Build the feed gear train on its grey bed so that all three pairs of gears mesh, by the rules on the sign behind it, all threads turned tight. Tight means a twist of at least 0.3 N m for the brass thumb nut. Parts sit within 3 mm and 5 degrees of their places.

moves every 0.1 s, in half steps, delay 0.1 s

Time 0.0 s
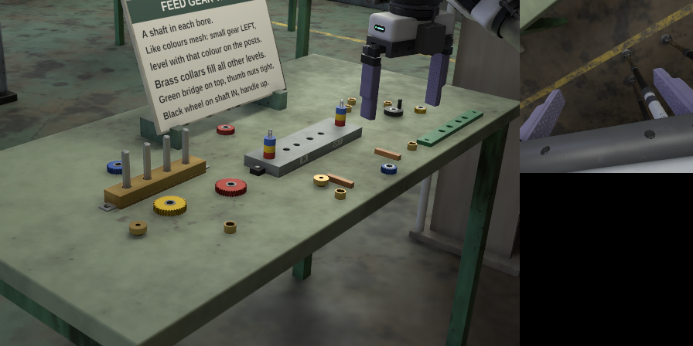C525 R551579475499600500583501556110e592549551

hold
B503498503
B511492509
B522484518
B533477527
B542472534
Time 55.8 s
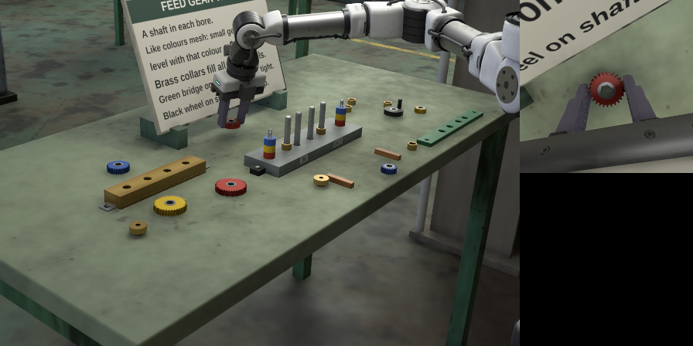C525 R491642624485596522581500558041e590577614

R509532487
R502526496
R500514500
hold
hold
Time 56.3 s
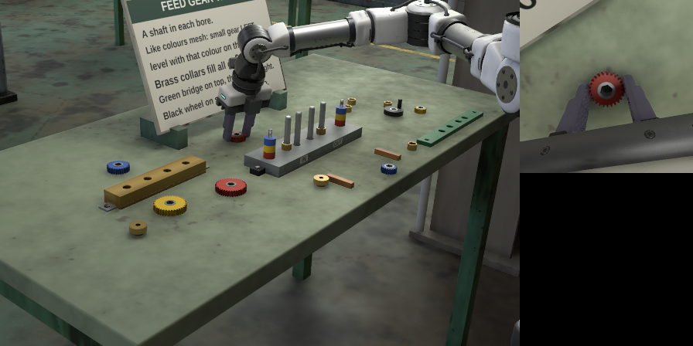C525 R493648620485597521581500558041e591579614

R500502500500500500513
hold
hold
hold
R500488500500502500500
R500470500498504501500
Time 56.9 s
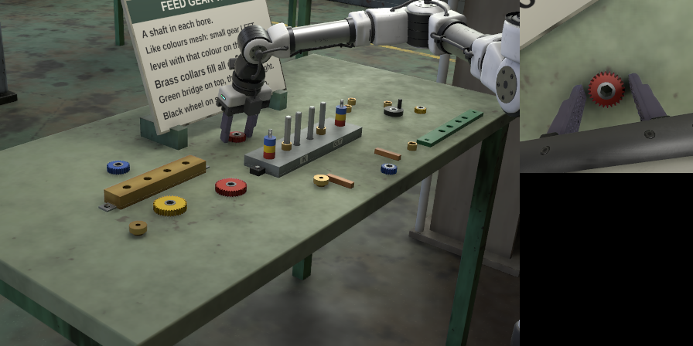C525 R493648620485597521581500558054e591579614

R500462500496512500505
R500466500490524499500
R499474498487530499500
R501482497486534500500
R502488499486534500500e492508498
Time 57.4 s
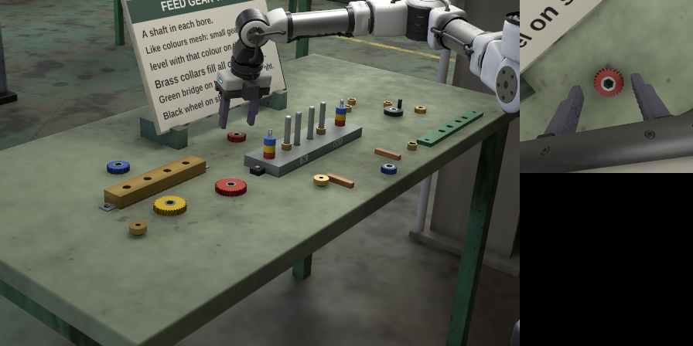C525 R493640620488598517589503545059e590576614

R500492500486534497500
R500496500488534496500
R500496500488534496500
R500496500488534496500
R499498498490536495500
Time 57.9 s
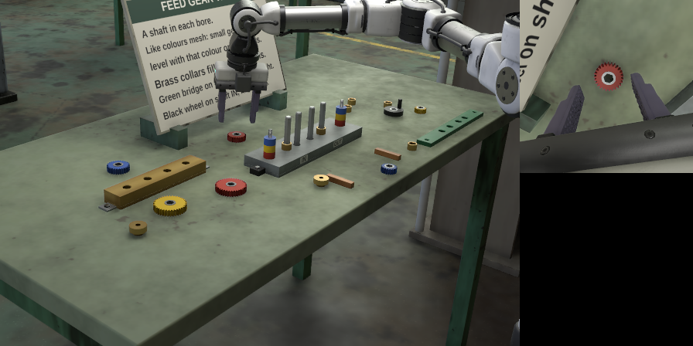C525 R494638620494600508599505513059e587577613

R501504497490534495500
R502510499492530495500
R500510500495520496500
R500506500
R500502500500502500500
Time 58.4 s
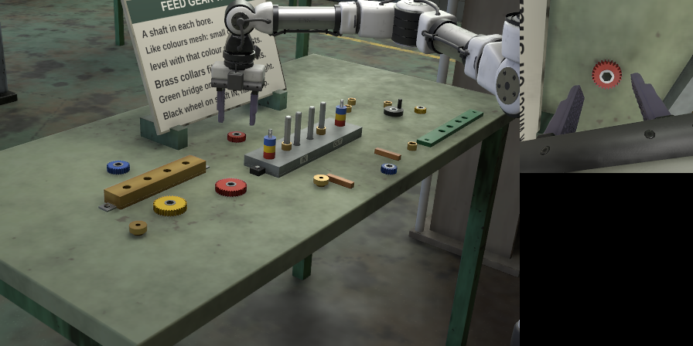C525 R494639619500600500599500484059e584578612

hold
hold
R501518502
R503536501
R503542501
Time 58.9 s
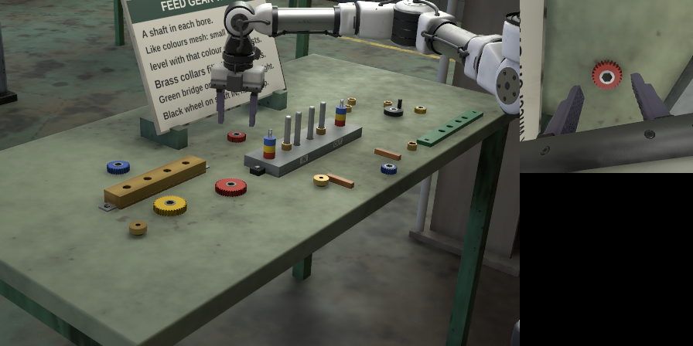C525 R494641619500600500599500483059e584579612

R500538500498500501460
R500524500498500501460
R500510500500500500460
hold
R500500500500500500460
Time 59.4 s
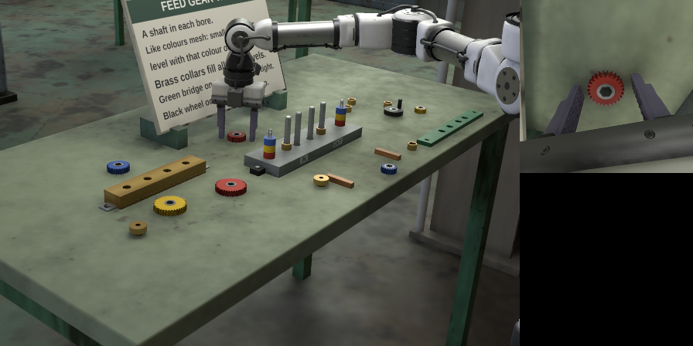C525 R494649619500600500599500484053e584583612

R500498500500500500460
R500498500500500500490
R500500500500500500490
R500500500500500500490
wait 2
R500480500
R503456501
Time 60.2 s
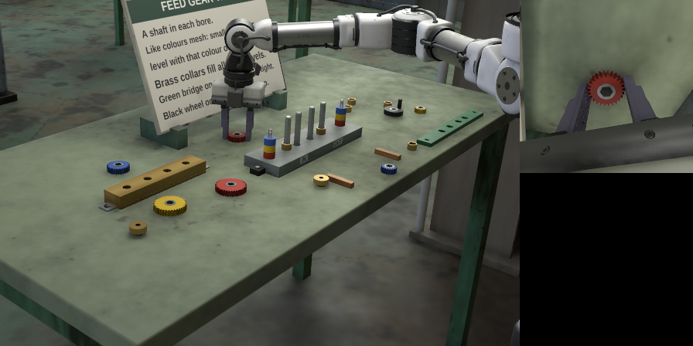C525 R494649619500600500599500484041e584583612

R517434494500506500500
R537424483499510498500
R556426476500516500500
R571438471500520500500
R581448467499522498500
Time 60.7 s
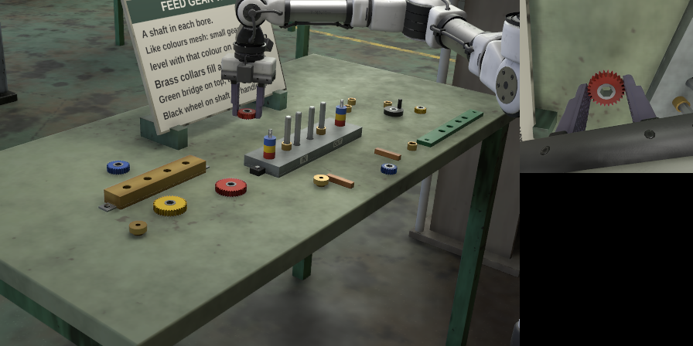C525 R501632616499600500597501476041e592574614

R584454465498524497500e579474511
R584456465499524498500e576478508
R580462465499524498500
R564478473499518498500
R543492482499512498500
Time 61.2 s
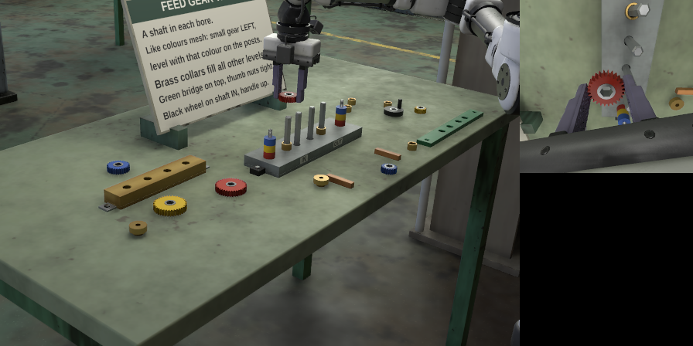C525 R523620607499600500590501456041e613567617

R522500490499508498500
hold
hold
hold
R492510488500500500505
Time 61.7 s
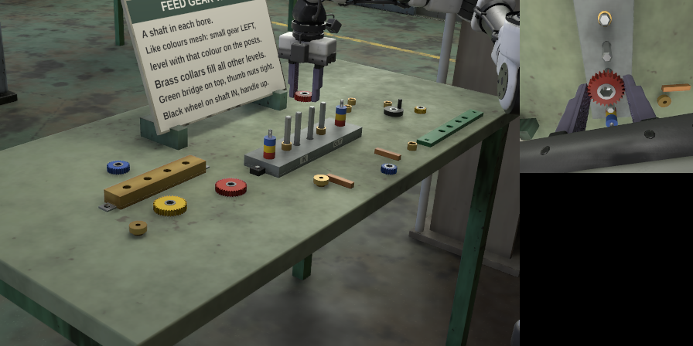C525 R529619605500600500587500450041e618565617

R485520476
R485522476
R490518485
R497516492
R499520498499500503500
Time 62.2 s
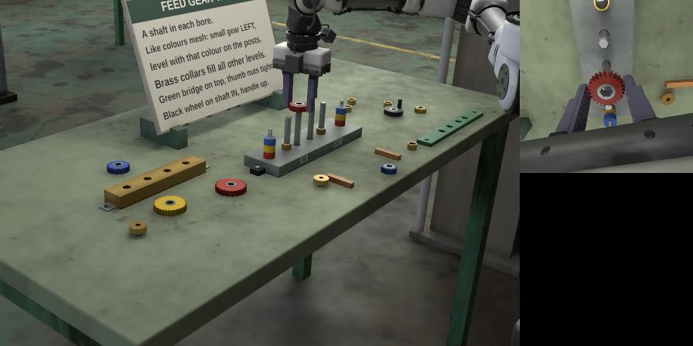C525 R526624600501600500587500450041e614567617

R500530500
R500540500500500500500
R500548500
R500552500
R500548500
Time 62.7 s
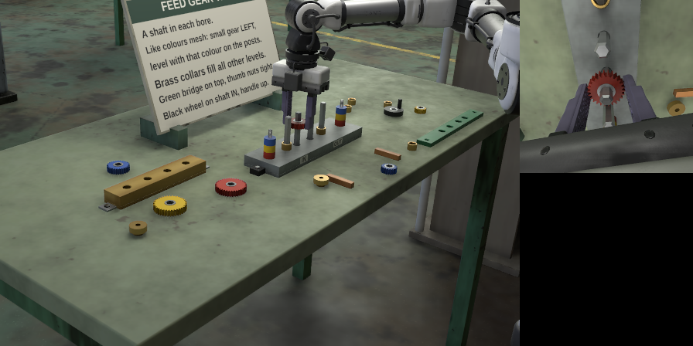C525 R526634600500600500587500450041e615572618

R500538500
R500528500
R500522500
R500512500
hold
